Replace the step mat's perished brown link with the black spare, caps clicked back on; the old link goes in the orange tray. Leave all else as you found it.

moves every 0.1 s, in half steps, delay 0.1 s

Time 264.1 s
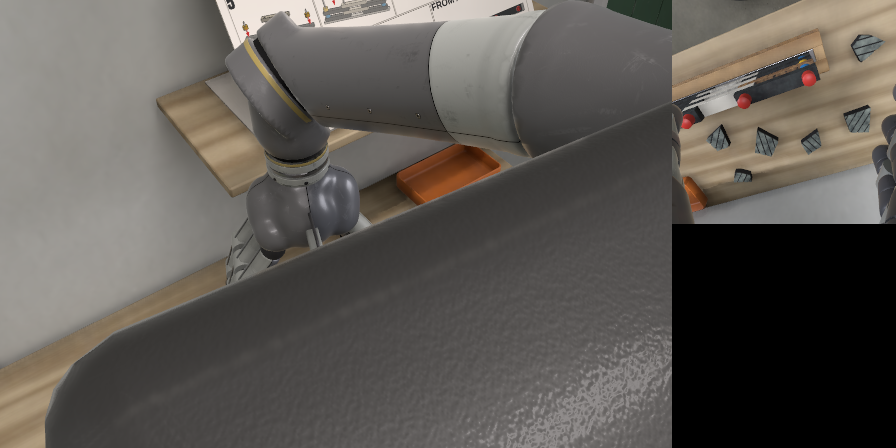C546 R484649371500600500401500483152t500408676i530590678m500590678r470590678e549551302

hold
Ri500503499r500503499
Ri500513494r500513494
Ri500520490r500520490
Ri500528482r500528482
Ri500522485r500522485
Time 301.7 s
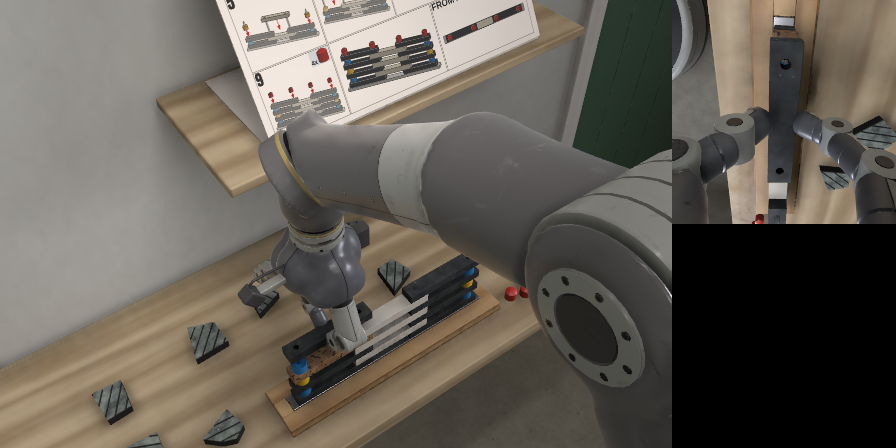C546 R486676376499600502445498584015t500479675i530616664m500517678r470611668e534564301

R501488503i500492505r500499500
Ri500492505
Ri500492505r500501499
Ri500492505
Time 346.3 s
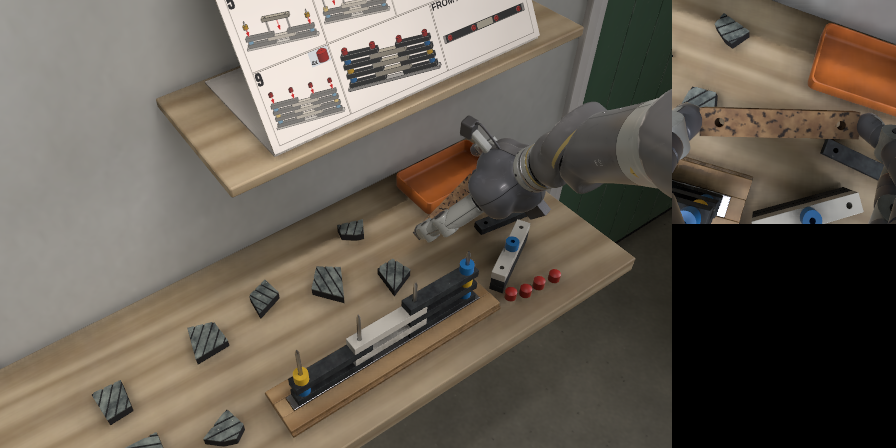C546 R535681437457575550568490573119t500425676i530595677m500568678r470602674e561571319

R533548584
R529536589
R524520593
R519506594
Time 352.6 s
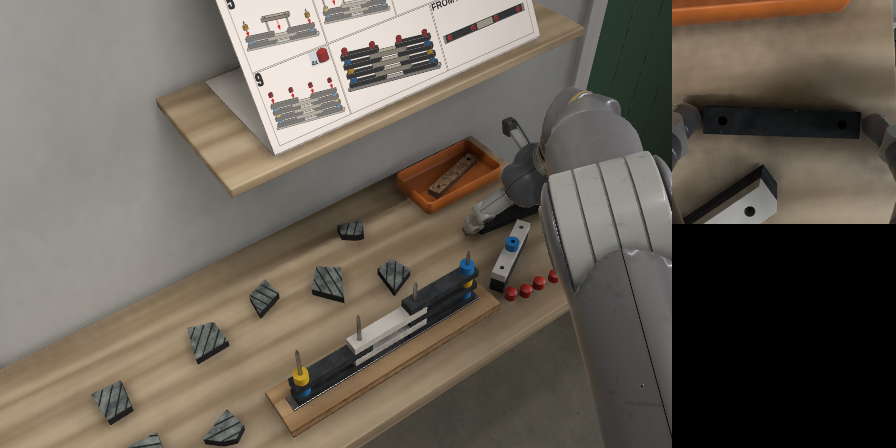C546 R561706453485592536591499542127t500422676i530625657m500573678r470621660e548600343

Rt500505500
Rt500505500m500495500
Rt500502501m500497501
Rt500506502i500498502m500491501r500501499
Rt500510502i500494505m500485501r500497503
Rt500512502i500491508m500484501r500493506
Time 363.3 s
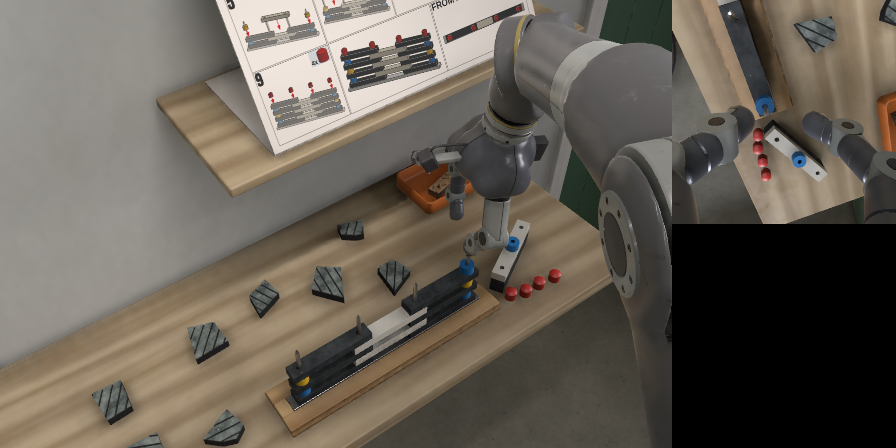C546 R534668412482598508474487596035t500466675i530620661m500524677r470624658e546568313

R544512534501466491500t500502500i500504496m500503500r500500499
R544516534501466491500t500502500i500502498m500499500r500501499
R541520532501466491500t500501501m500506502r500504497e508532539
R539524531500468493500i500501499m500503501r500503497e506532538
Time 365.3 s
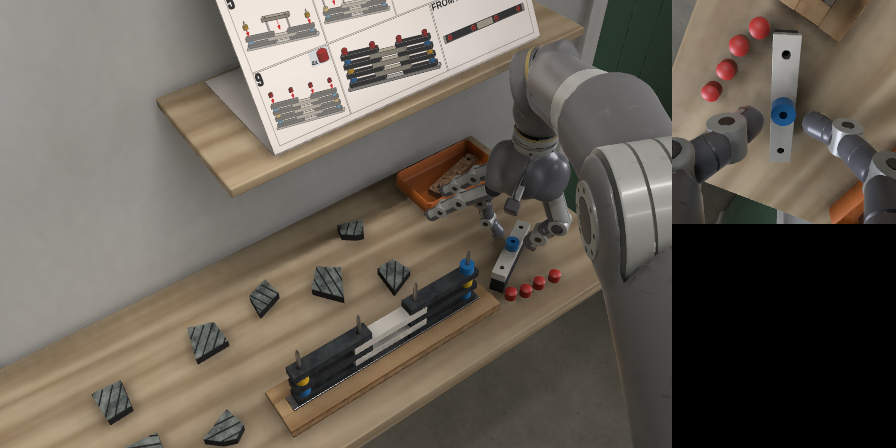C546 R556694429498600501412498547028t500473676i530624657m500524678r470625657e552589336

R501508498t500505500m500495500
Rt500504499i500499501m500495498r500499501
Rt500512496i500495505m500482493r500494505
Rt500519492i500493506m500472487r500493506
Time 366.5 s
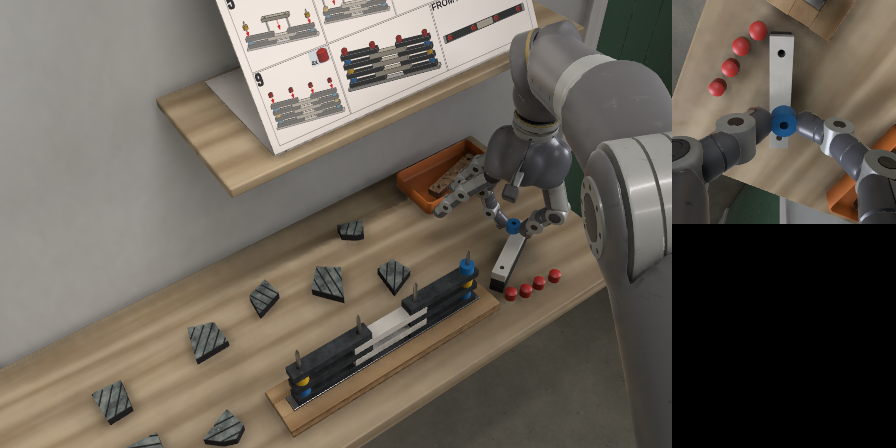C546 R555683427498600501414498550016t500479675i530607671m500518677r470606670e551584332

R431440452498514499500t500510497m500484494r500493504
R423458446498514499500t500511496i500496502m500483493
R419472441497512501500t500512496i500497501m500481493r500498501
R416482439499512502500t500513495m500480492
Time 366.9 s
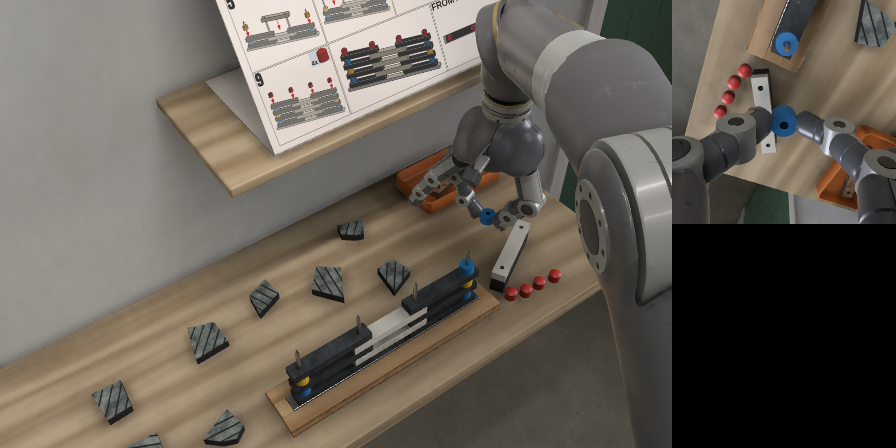C546 R541670417499600502419498559015t500479675i530600674m500518677r470598675e545574321

R416490439500514500500i500497501m500481492r500499500
R414496438498514499500t500511496i500496501m500482493e466478453
R414498438497512501500m500483493r500499500
R414500438499512502500m500484494r500498500
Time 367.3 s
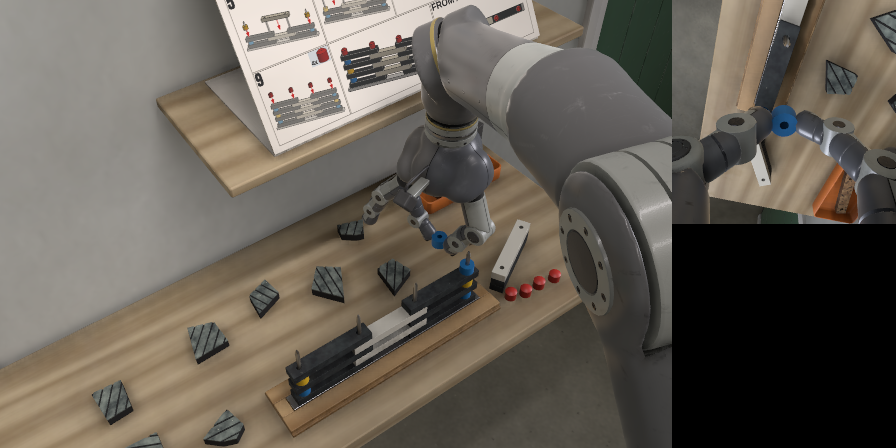C546 R522667403499600502426498567015t500480675i530596676m500518677r470596676e539567310

R416500439500514500500t500510496
R414500438498514499500
R413500439497512501500
R416500439499512502500t500510497m500485494
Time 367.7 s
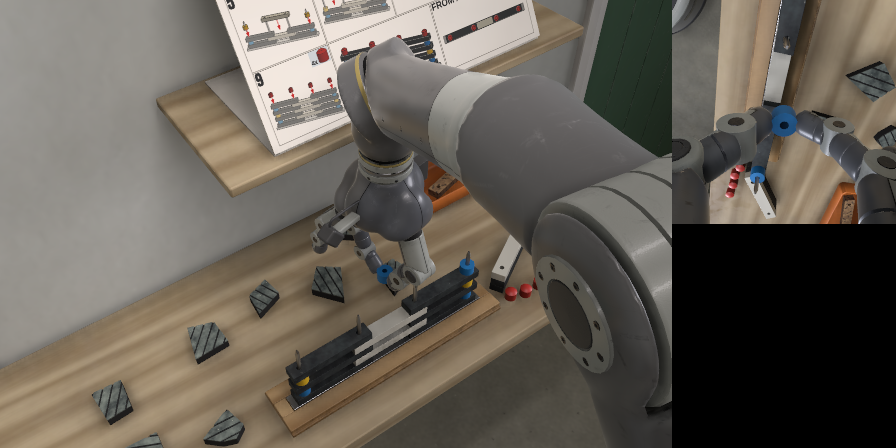C546 R503667389499600502433498575015t500480675i530594676m500518677r470594676e534564301

R416504439500512500500
R417510440500512500500
R429522448499510502500t500509497
R446530462499508502500m500486495
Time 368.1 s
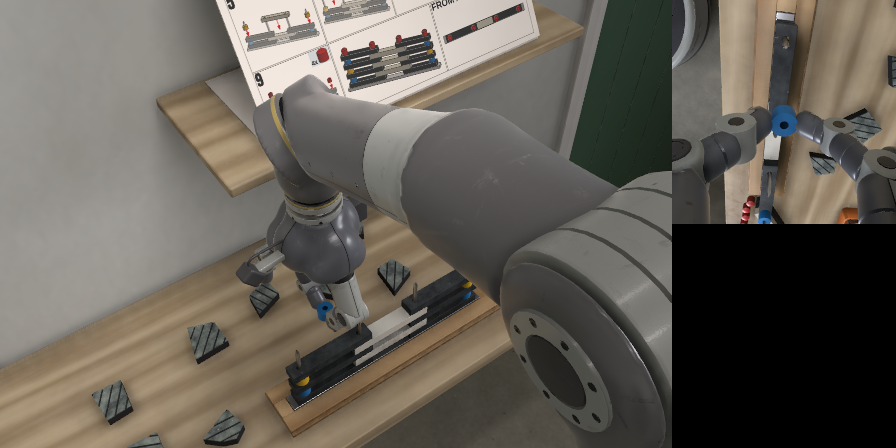C546 R484668376499600502441498581015t500479676i530594676m500518677r470594676e529563294

R470530480499506502500m500487495
R488526492t500508497
R498514496t500505498m500492497
R500502500500500500500t500503499i500503499m500496499r500503499
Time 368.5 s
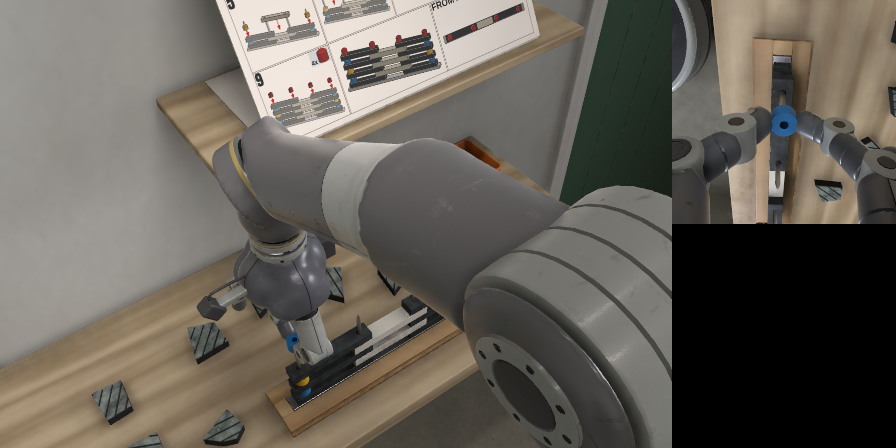C546 R476675370499600501445498583015t500479676i530594676m500518678r470594676e526564294

Ri500506498r500506498
Ri500507497m500494498r500507497
hold
R501500498i500503498
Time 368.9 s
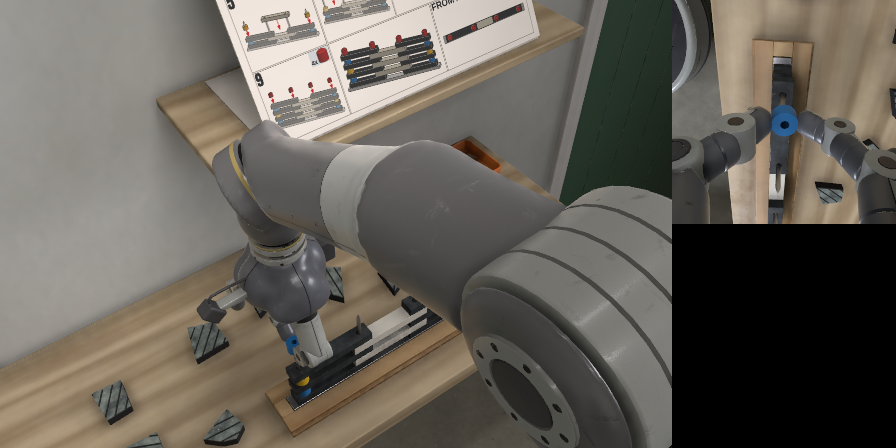C546 R476675370499600501445498583017t500479676i530599674m500519678r470599674e525564294

R501502498r500502499
R501506498
R500510500
R500510500
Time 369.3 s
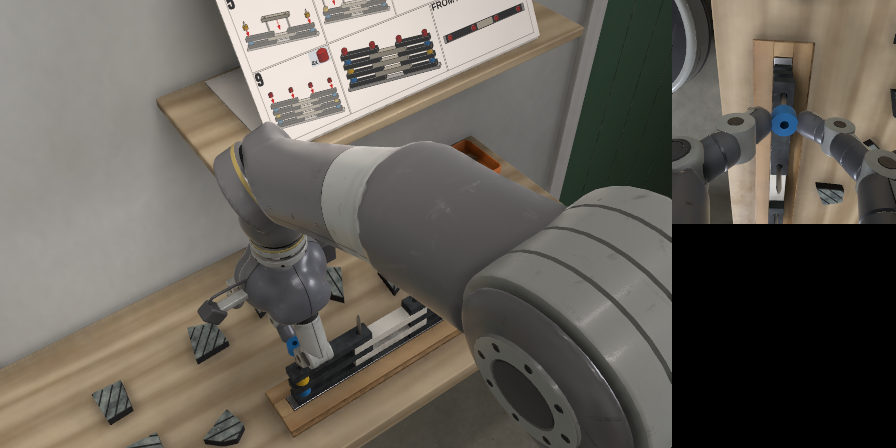C546 R476676370499600501445498583017t500479676i530602672m500519678r470602673e525564294

R500510500
R500510500
R500512500
R500512500
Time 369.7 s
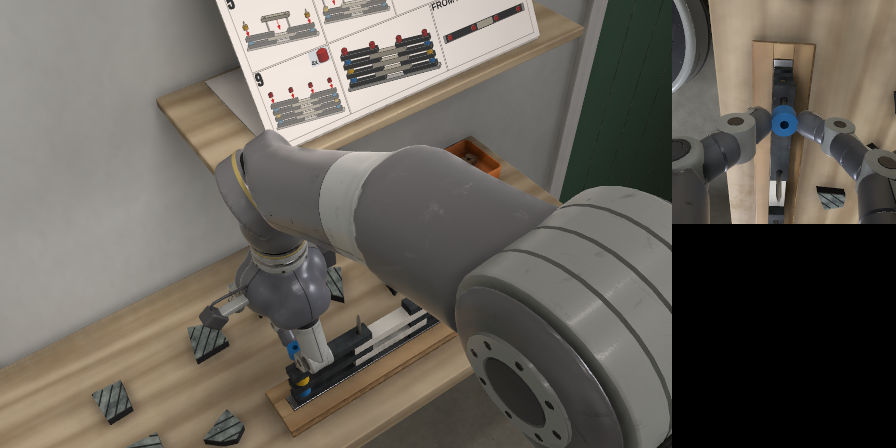C546 R476678370499600501445498583017t500479676i530602672m500519678r470602673e525565295

R501510498
R501510498
R500510500
R500512500
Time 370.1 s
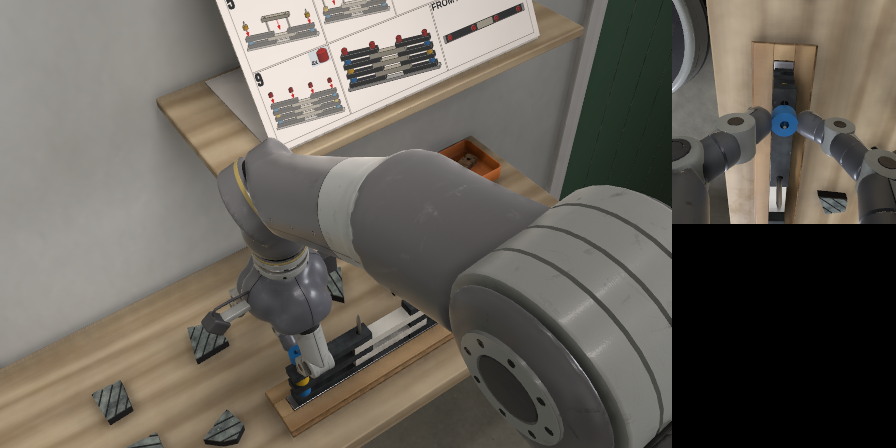C546 R476680370499600501445498583017t500479676i530602672m500519678r470602673e524565296

R500510500
R500510500
R500510500
R500510500
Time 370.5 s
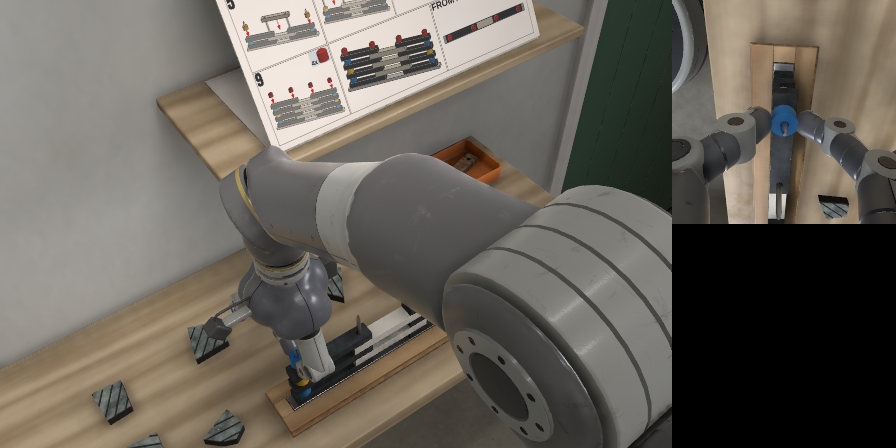C546 R476683370499600501445498583017t500479676i530602672m500519678r470602673e523566296

R500510500
R500510500
R500510500
hold
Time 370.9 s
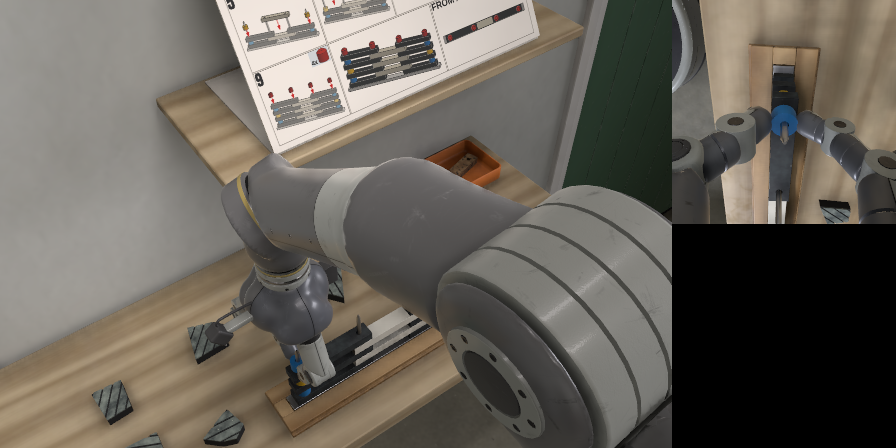C546 R476685370499600501445498583017t500479676i530602672m500519678r470602673e523567297

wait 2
Rt500502499m500497499
Rt500501500m500499500
R500498500t500498500m500502500
Rt500497500m500503500
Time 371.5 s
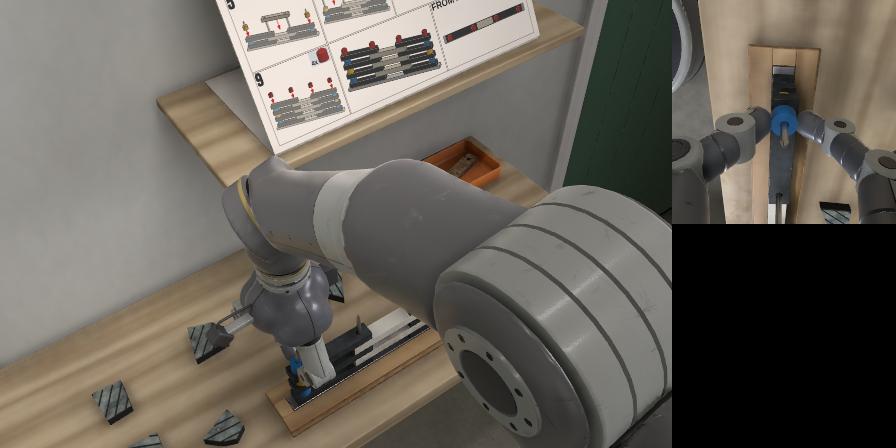C546 R476686370499600501445498583018t500479676i530602672m500519678r470602673e523567297

Rt500496500m500504500
R500496500t500493500i500506496m500506500r500506496
R500484500i500513492r500514491
R501468498i500517489m500504500r500515490e503492485
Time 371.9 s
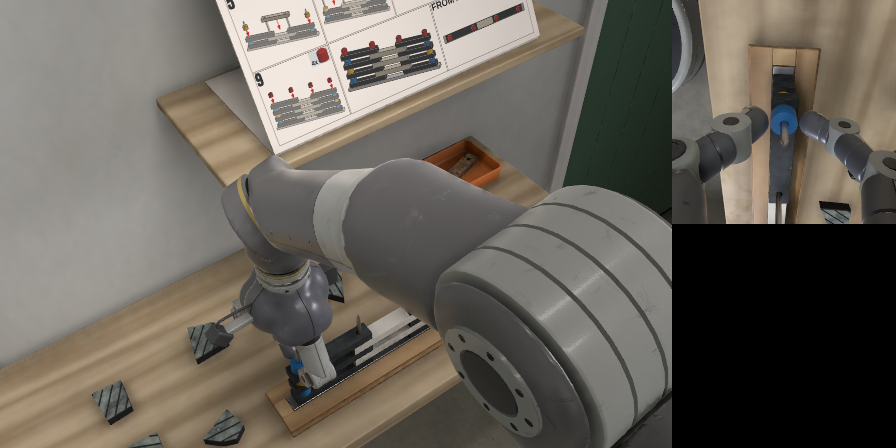C546 R476685370499600501445498583026t500475676i530603672m500524678r470603672e523567297

R503448499i500515490r500513491
R508434506i500509493r500510493
R539448528500496500500i500506495r500507494
R568472550500490500500
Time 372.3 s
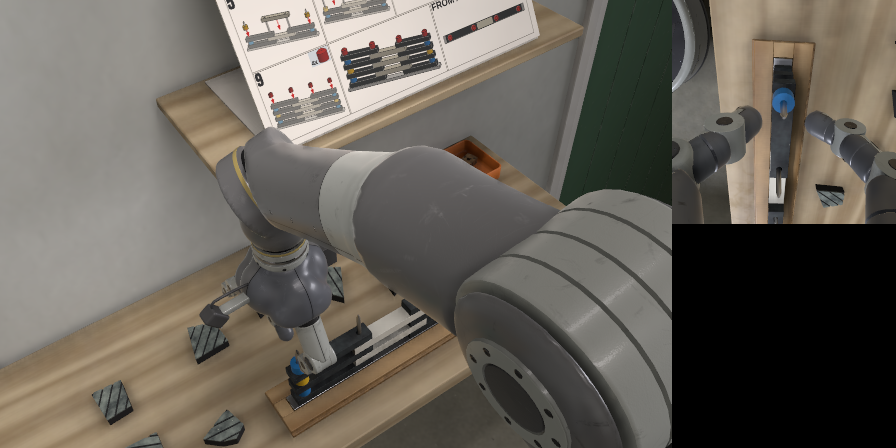C546 R477675370499600502445498583034t500470676i530621660m500527678r470621660e525564293

R580488561498486499500r500502498
R581492559498486499500r500503497
R581496559500488500500r500503497
R583498560500488500500r500505496
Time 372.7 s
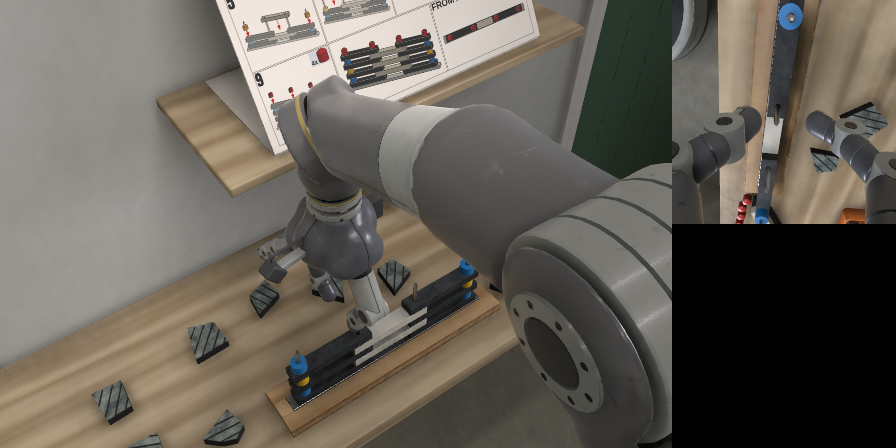C546 R493670382499600501437498578034t500470676i530624657m500527678r470621660e531564298

R583500560500488500500
R581500559501488498500r500505496
R582500557501488498500r500504496
R581500559502488501500r500502498
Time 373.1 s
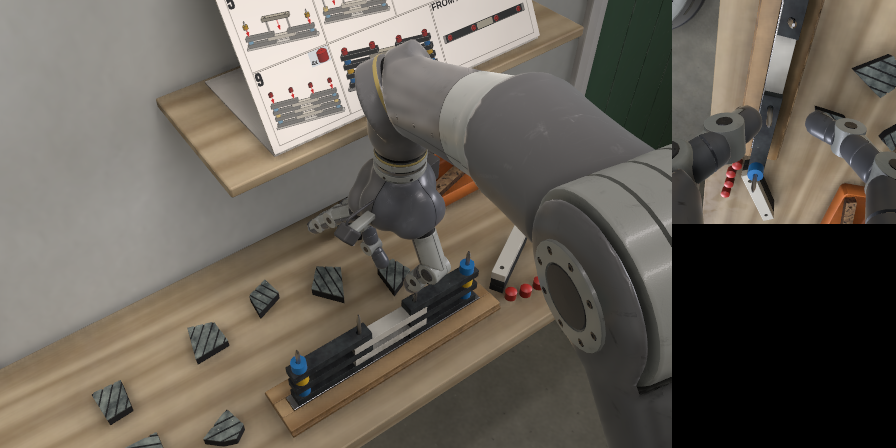C546 R511670396499600501430498571034t500470676i530624657m500527678r470623659e536566306

R583502560502488501500
R581502559500488500500
R581508559501486498500
R579514558501486498500
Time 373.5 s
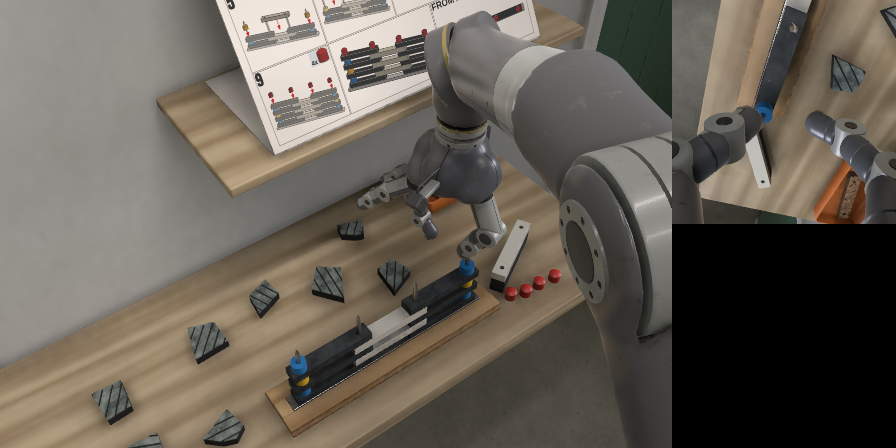C546 R529670409498600501423498564034t500470676i530624657m500527678r470625657e542571315

R579522558500488500500e521538548
R576532556500488500500
R568550550503488499500
R557564541503488499500
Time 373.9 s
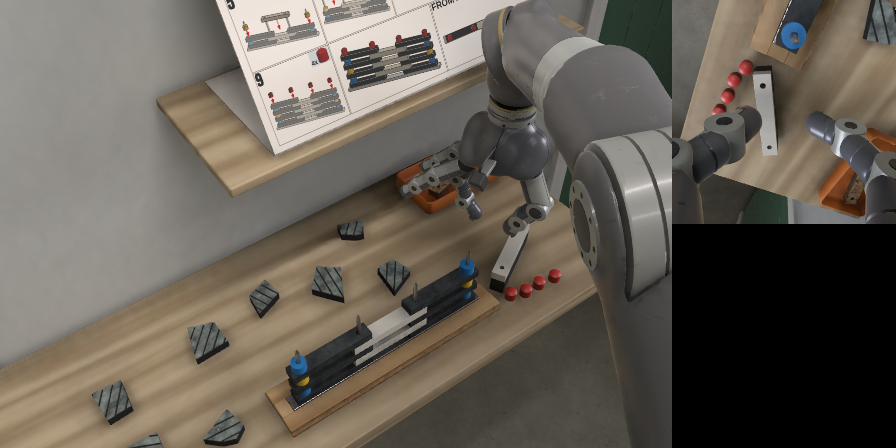C546 R547675422498600500417498555034t500470676i530624657m500527678r470625657e547579327

R540568527502490501500
R522564514503492499500
R508548506503494499500
R499530502
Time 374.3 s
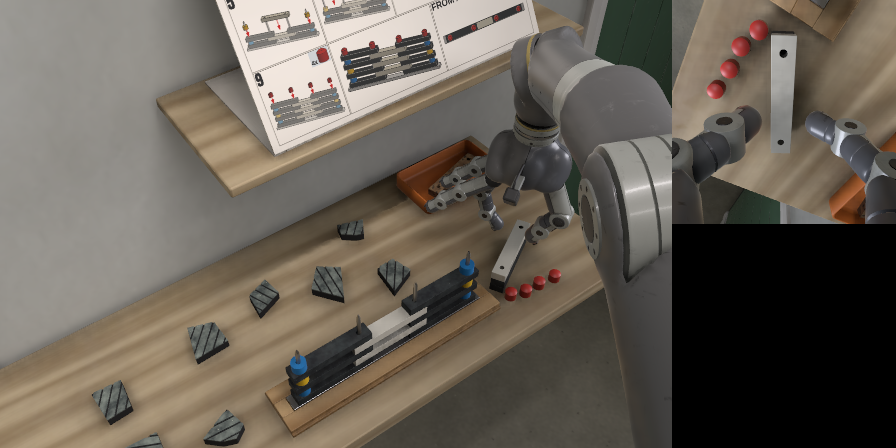C546 R556690429498600501413498549034t500470676i530624657m500527678r470625657e552588335

R500514500
hold
hold
hold
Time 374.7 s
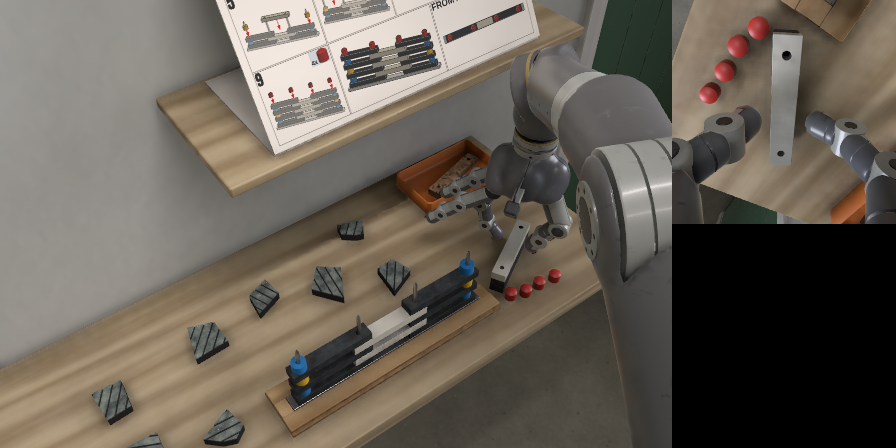C546 R557694429498600501412498547034t500470676i530624657m500527678r470625657e552589336

R498516499t500504500m500496500
R498530499t500505500m500495500
R500530500t500505500m500495500
R500518500t500505500m500495500
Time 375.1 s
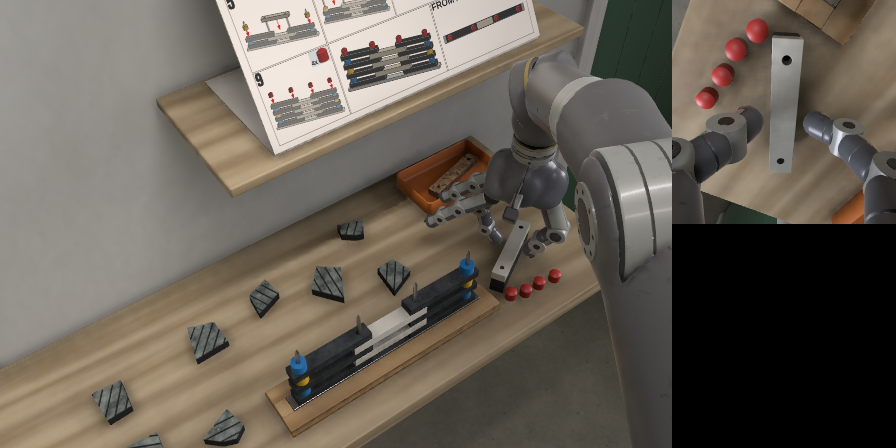C546 R556697429498600501412498547029t500473676i530624657m500525678r470625657e552590337

R500508500t500505500m500495500
Rt500505500m500495500
Rt500501500m500495500
R500496500t500506498i500499501m500491497r500498501
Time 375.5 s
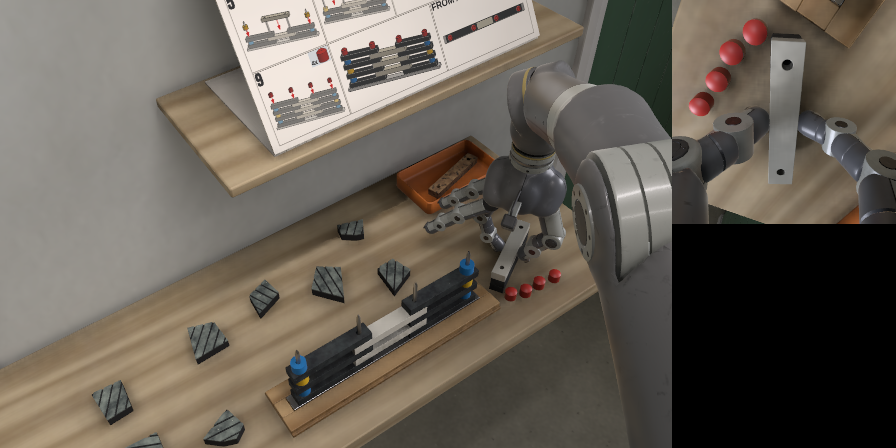C546 R556700429498600501412498548019t500477676i530624657m500520678r470625657e552591338

R500482500t500517493i500494505m500474488r500494505
R500462500500502500500t500528487i500493506m500460477r500493506
R498438499500506500500t500530485i500492506m500457474r500492506
R493422496498510499500t500530485i500492506m500456474r500492506
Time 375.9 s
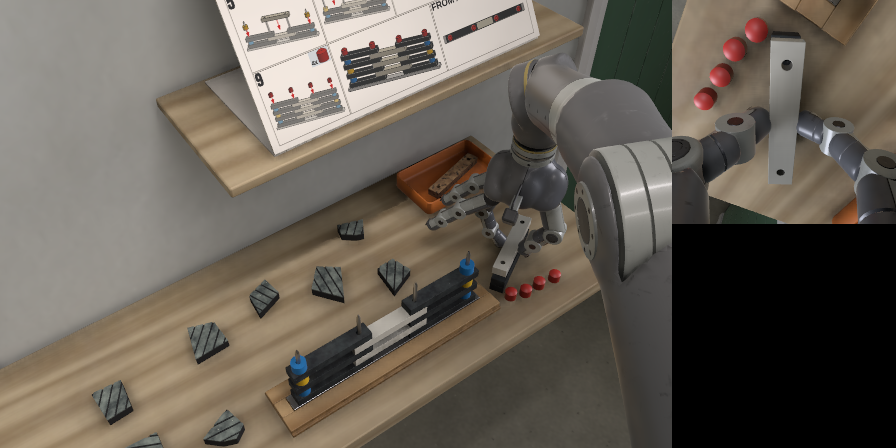C546 R556696429498600501412498548016t500479675i530620661m500518678r470620660e552589336

R486412488498514499500i500492506r500492506
R475412481500516500500i500492505r500492505
R459422468500516500500i500492505r500492505
R442436457497518501500i500492505r500492505
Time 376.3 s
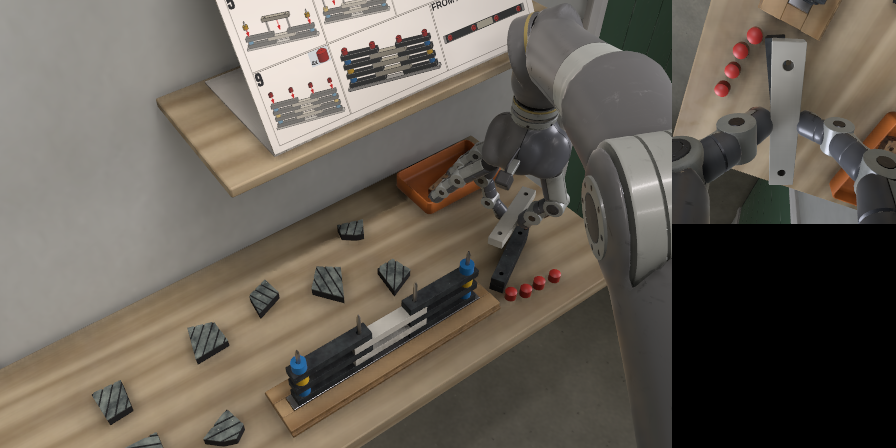C546 R553677426498600502418498557015t500480675i530610668m500518678r470611667e550582330

R431458449498518499500i500492505r500492505
R427478444498516499500i500492505r500492505
R423492439498516499500t500528486i500494503r500492504
R422498441499516502500e467472452
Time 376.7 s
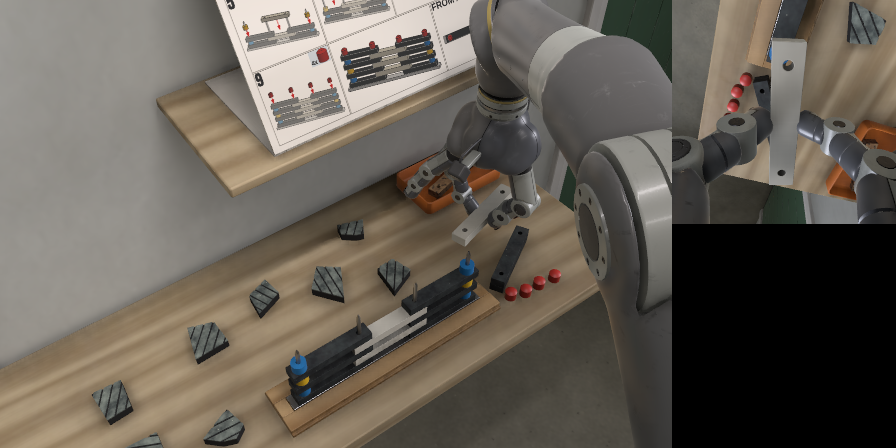C546 R539667415499600502426498567015t500480675i530601674m500518678r470601673e544573319

R422500441499516502500
R420502439498516499500i500498501r500498501
R422506441498516499500
R424510442499516502500
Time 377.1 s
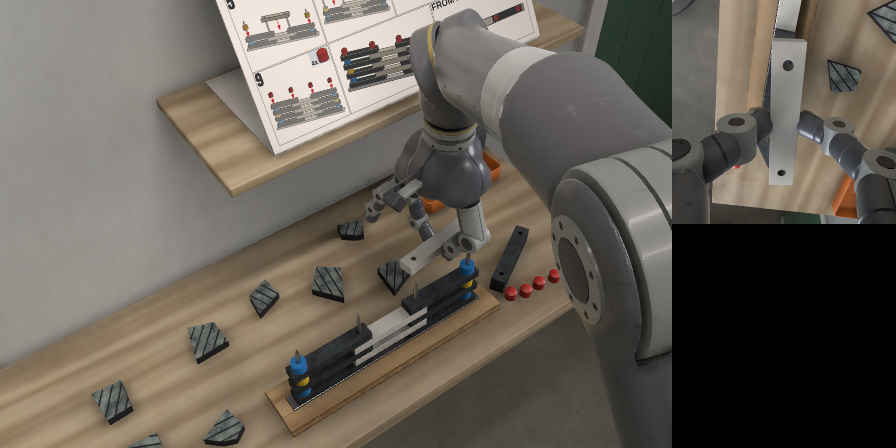C546 R521667402499600502435498576015t500480675i530597675m500518678r470596676e538567308

R437522451499514502500
R452530463500510500500
R471530478500506500500
R489522491499504502500
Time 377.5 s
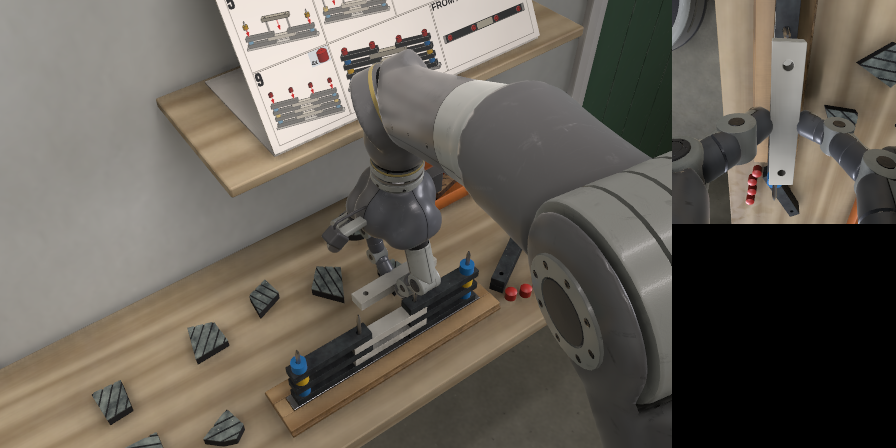C546 R507672391499600502444498583015t500480675i530596676m500518678r470595676e534565302

R499512497
hold
hold
hold
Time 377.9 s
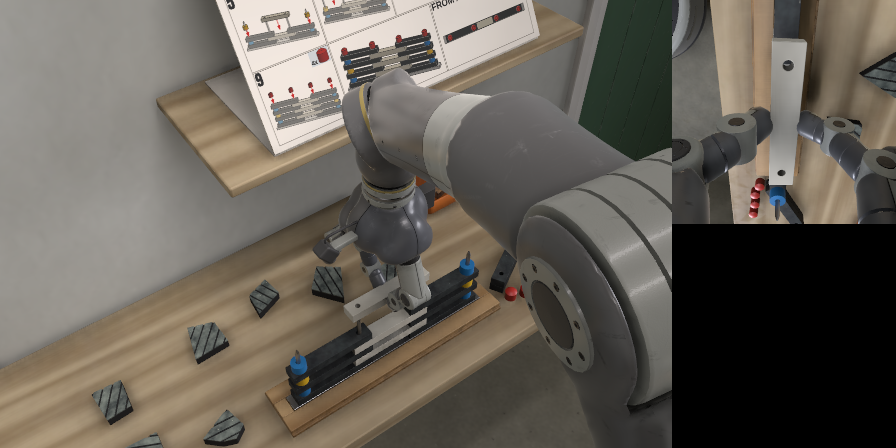C546 R505675389499600502445498584015t500480675i530596676m500518678r470595676e533565302

hold
R500500500
R501502498
R501506498
R500508500
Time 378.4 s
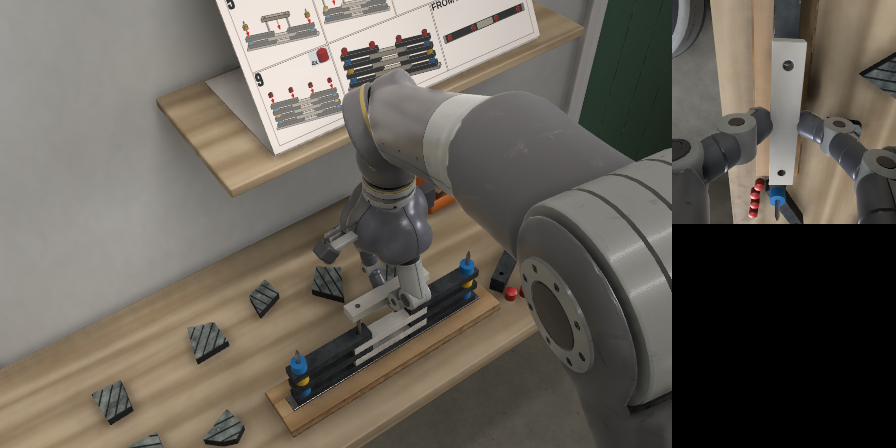C546 R506675389499600502445498584015t500480675i530596676m500518678r470595676e533565302

R500510500
R500510500
R500510500
R500510500
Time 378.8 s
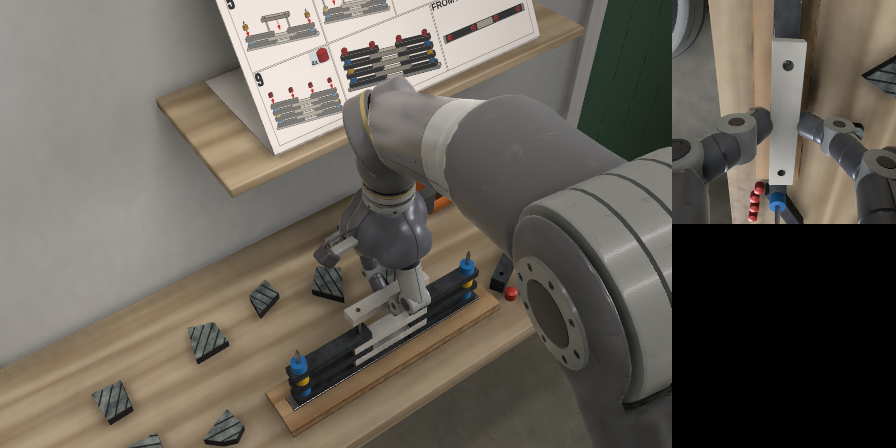C546 R506677389499600502445498584015t500480675i530596676m500518678r470595676e533566303

R500508500
R501508498
R501510498
R500510500
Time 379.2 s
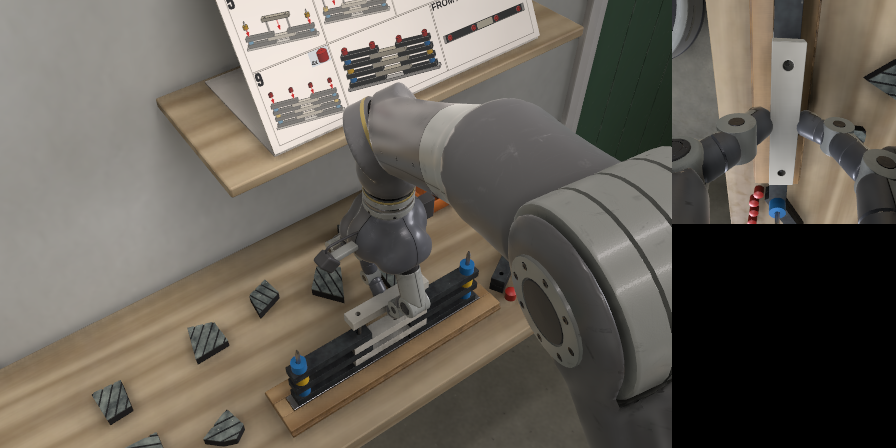C546 R506680389499600502445498584015t500480675i530596676m500518678r470595676e532566304

R500510500
R502510501
R502508501
R500508500
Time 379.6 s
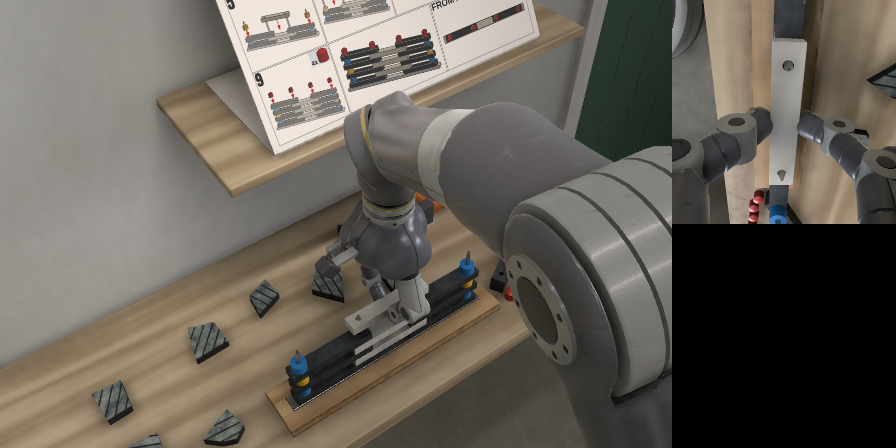C546 R506682389499600501445498584015t500480675i530596676m500518678r470595676e532567305

R500510500
R500510500
R500510500
R500508500
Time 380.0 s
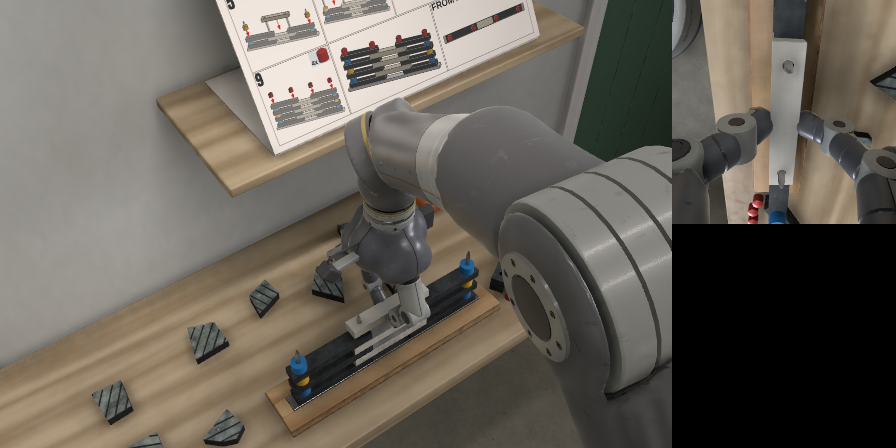C546 R506684389499600501445498584015t500480675i530596676m500518678r470595676e531567305

R500508500
R500508500
R499506497
hold
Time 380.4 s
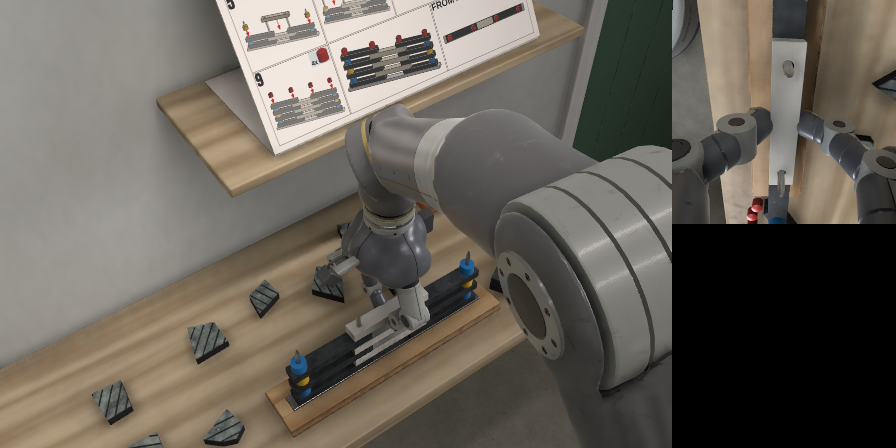C546 R506686390499600502445498584015t500480675i530596676m500518678r470595676e531568306

hold
R500502500
Rt500521491i500499500m500465482
R500500500t500507497i500499500m500487495
Rt500499500i500501500m500501500
R500500500t500498500i500501500m500502500
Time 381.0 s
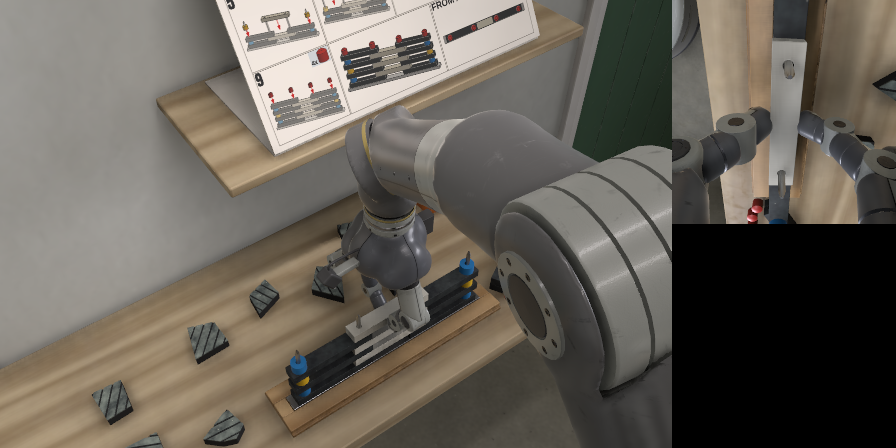C546 R506686389499600502445498584016t500479675i530595676m500519678r470595676e531568306

Rt500497500m500503500
R500498500t500496500m500503500
R500496500t500492500i500514492m500507500r500514492
R500484500t500494500i500521487r500519489
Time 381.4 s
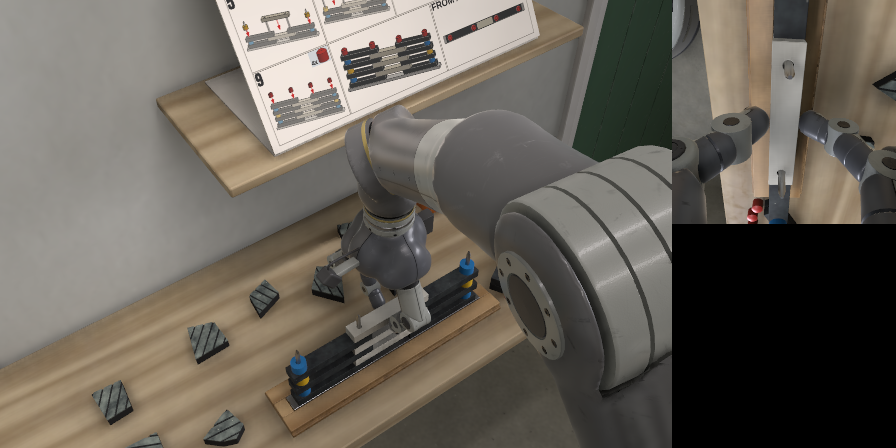C546 R506686389499600502445498584024t500476675i530596676m500522678r470595676e531568306

R500468500i500520487m500504500r500523485
R502446501t500499501i500515489r500517488
R510434507500498500500i500510492r500511492
R538450530500490500500i500507494r500507495
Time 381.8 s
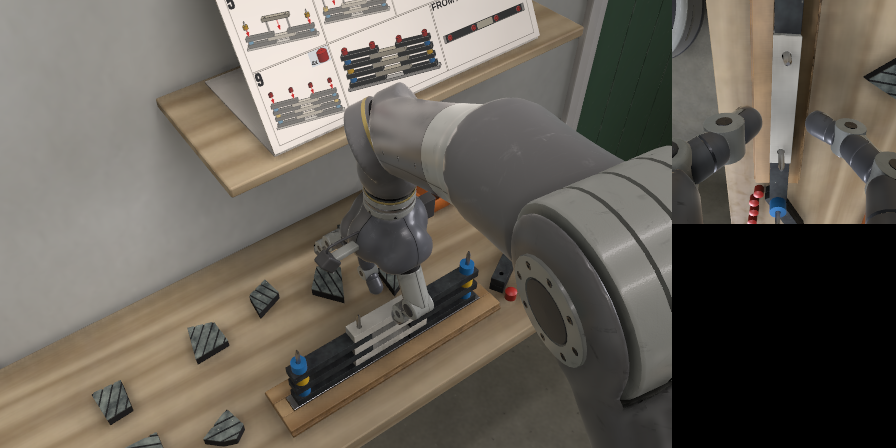C546 R506677390498600502445498584034t500470676i530619662m500527678r470620661e533566303

R566476552498484499500
R580494563498482499500i500502498r500501499
R581498562500482500500r500501499
R581498562500482500500
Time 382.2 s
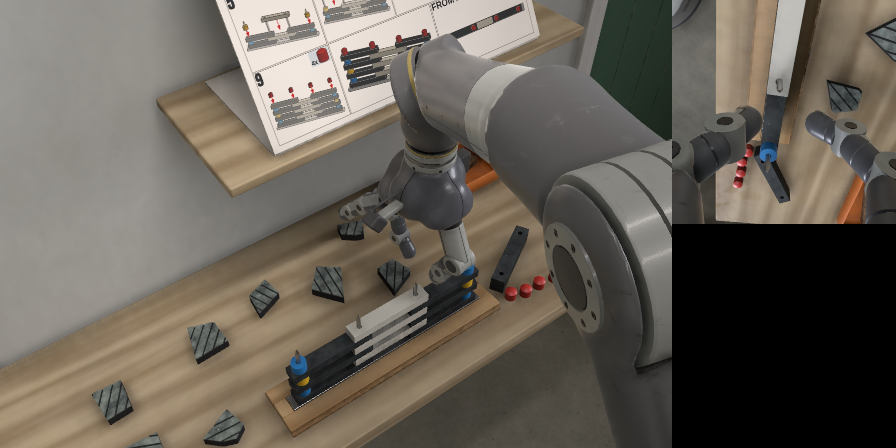C546 R520672401499600501435498576033t500471676i530624657m500527678r470623658e537567308

R580500563500482500500r500502498e518526546
R581506562501482498500e519530547
R580514561501482498500
R578526559500482500500r500503497
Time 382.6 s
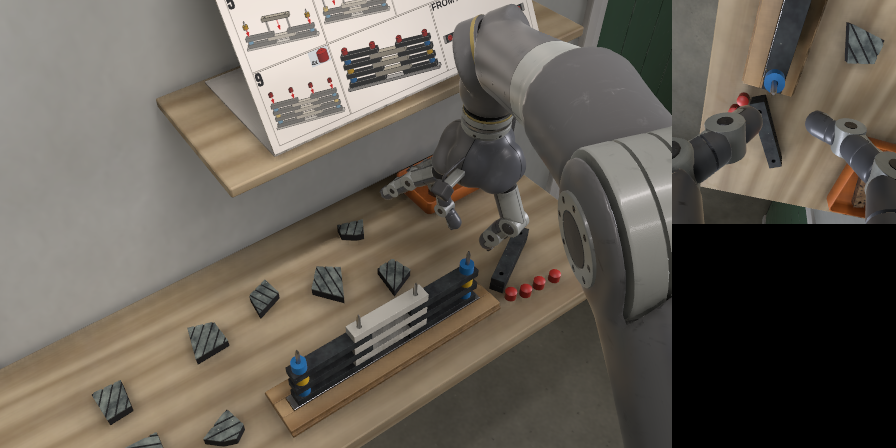C546 R538672415499600501425498566033t500471676i530624657m500527678r470623659e542573318

R571540555502482501500
R560560547503482499500
R548572537503482499500
R529576524502484501500
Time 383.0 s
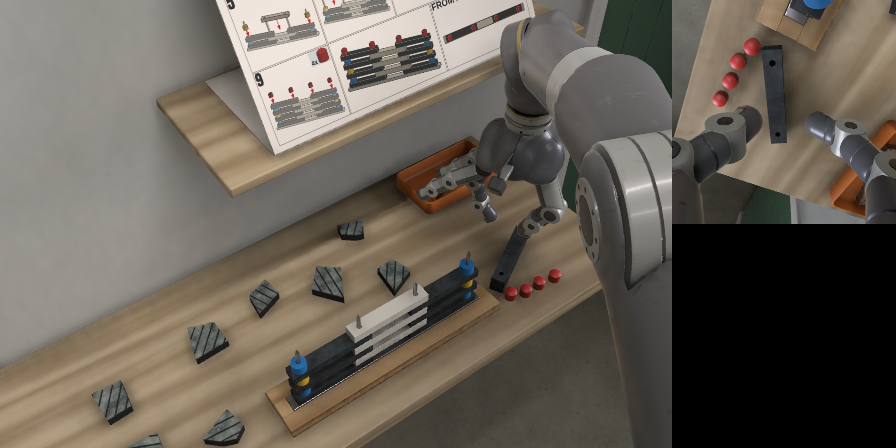C546 R553683426498600500416498554033t500471676i530624657m500527678r470623659e550583331

R516568513502488501500
R505550503503492499500
R500530500
R500514500
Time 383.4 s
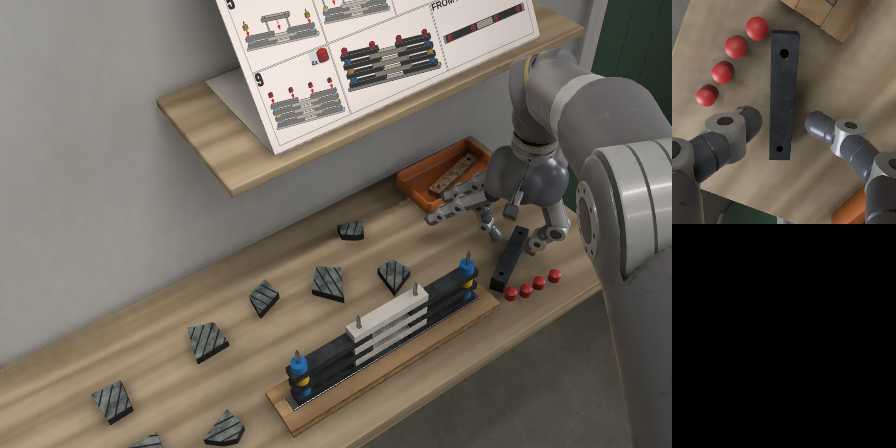C546 R556696429498600501412498547033t500471676i530624657m500527678r470623659e553590337

R500504500
hold
hold
hold
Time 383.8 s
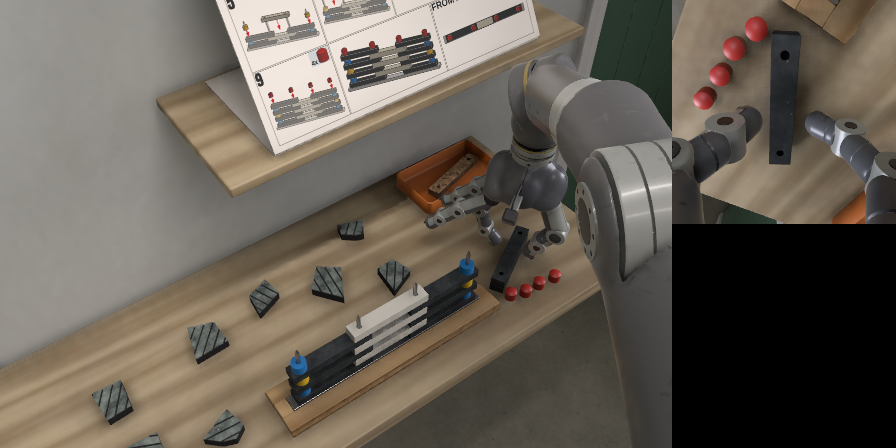C546 R556697429498600501412498547033t500471676i530624657m500527678r470623659e553590337

R500516500t500505500m500496500r500502498
R500530500t500506500m500495500
R500530500m500495500
R500518500t500506500m500495500
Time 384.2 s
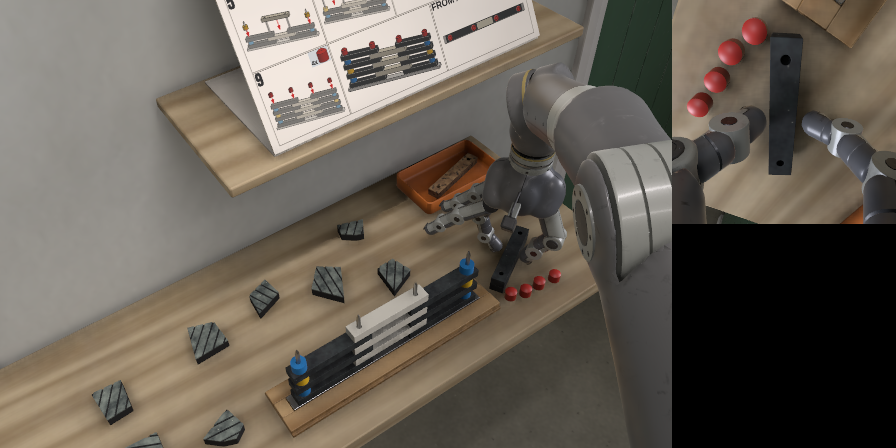C546 R556702429498600501412498547026t500475676i530624657m500524678r470622660e552592338

Rt500506500m500495500
R500504500t500501500m500495500
Rt500501500m500499500
R500498500t500512495i500497503m500483493r500501499
R500484500t500524489i500494505m500467483r500498502
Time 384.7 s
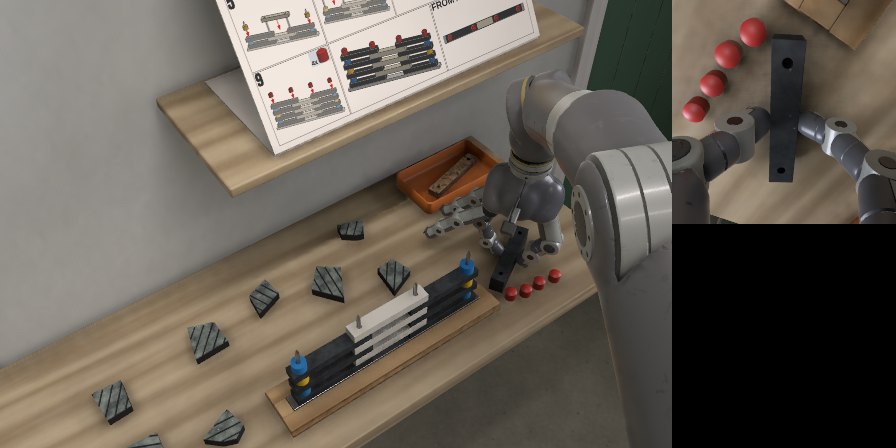C546 R557703429498600501412498547019t500477677i530624657m500520679r470622660e553592339

R500462500t500532484i500493506m500456474r500494505
R498436499500508500500t500530485i500492506r500492506
R497418498500516500500i500492506r500491506
R491406492498520499500i500492506r500493505
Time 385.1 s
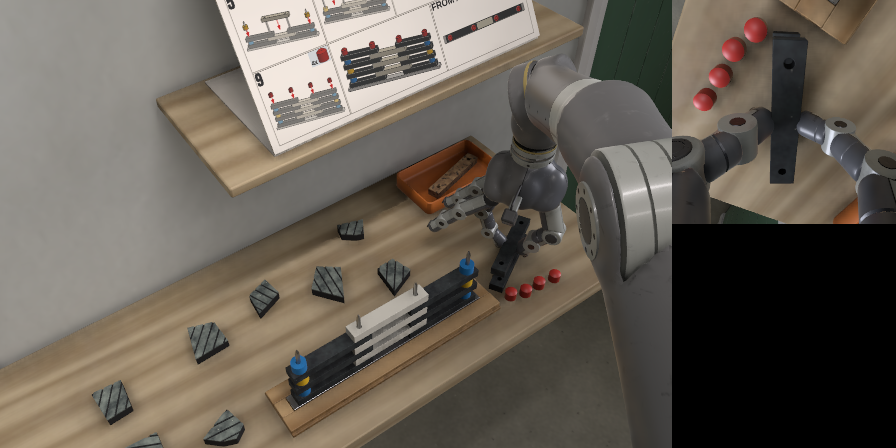C546 R556695429498600501413498550015t500481675i530618663m500519677r470616664e552589336

R484402484498522499500i500492505r500492505
R467412473500522500500i500492505r500492505e475462462
R453428462499522502500i500492505e470458456
R436458448497522501500i500492505r500495503e468458450
